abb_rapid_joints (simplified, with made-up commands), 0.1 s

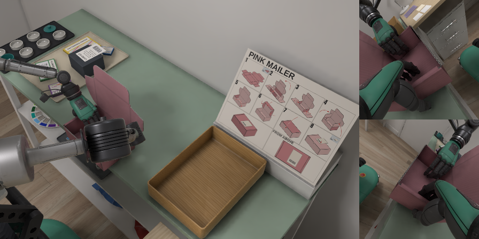R joints 90 31 -139 79 -14 28 80, 441 -118 827, -1 0 -100, 4 100 0, 19, tips 15 32 123, 21 66 125, 4 66 125, -12 66 121, -27 63 109. L joints 56 33 -85 72 105 -49 -74, 449 73 815, 0 -2 -100, 7 100 -2, 76, tips 15 -3 125, 21 -93 125, 4 -95 124, -13 -86 121, -28 -88 109. Torso joints 369. Base. Camera -13 -837 1947, 49 44 -75, 67 -74 0
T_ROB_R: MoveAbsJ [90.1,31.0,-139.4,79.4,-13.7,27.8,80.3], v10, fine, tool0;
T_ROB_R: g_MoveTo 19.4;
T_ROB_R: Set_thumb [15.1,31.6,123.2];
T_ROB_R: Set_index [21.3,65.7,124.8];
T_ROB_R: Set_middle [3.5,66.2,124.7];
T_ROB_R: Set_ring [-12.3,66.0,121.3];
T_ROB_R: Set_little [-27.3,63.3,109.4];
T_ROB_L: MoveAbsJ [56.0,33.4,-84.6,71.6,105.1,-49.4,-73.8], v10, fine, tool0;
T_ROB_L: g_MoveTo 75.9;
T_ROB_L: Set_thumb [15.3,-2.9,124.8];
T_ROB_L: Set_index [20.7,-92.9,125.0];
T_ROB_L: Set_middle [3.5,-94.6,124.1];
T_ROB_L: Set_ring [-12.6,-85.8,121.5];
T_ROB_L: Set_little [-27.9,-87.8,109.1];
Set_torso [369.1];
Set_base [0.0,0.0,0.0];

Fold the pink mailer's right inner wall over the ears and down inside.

T_ROB_R: MoveAbsJ [89.7,30.7,-139.8,78.7,-13.8,27.6,80.5], v50, fine, tool0;
T_ROB_R: g_MoveTo 1.0;
T_ROB_R: Set_thumb [18.1,55.2,113.9];
T_ROB_R: Set_index [20.4,50.8,120.4];
T_ROB_R: Set_middle [4.1,56.3,121.7];
T_ROB_R: Set_ring [-11.9,62.5,120.3];
T_ROB_R: Set_little [-27.3,63.9,109.4];
T_ROB_L: MoveAbsJ [56.1,32.6,-85.7,70.4,103.9,-49.7,-73.1], v80, fine, tool0;
T_ROB_L: g_MoveTo 72.0;
T_ROB_L: Set_thumb [15.3,-3.4,124.9];
T_ROB_L: Set_index [21.3,-89.5,126.0];
T_ROB_L: Set_middle [4.0,-90.6,125.0];
T_ROB_L: Set_ring [-12.6,-85.9,121.5];
T_ROB_L: Set_little [-27.9,-88.1,109.6];
Set_base [-0.1,-0.1,0.0];
